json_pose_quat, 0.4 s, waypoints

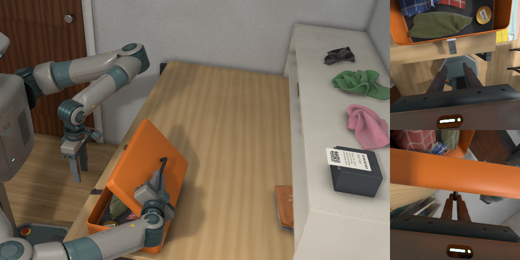R 638 -105 226, -7 99 -15, -66 7 75, 12. L 345 -29 131, 0 0 -100, -10 -99 0, 50. Base. Camera 774 -1033 1068, -3 82 -57, 99 8 6
{"right": {"position": [0.638, -0.105, 0.226], "rotation": [0.208, -0.290, 0.700, 0.618], "gripper": 0.012}, "left": {"position": [0.345, -0.029, 0.131], "rotation": [0.001, -0.999, 0.052, 0.001], "gripper": 0.050}, "base": [0.000, 0.000, 0.000]}

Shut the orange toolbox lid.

{"right": {"position": [0.606, -0.104, 0.210], "rotation": [0.288, -0.363, 0.681, 0.567], "gripper": 0.008}}
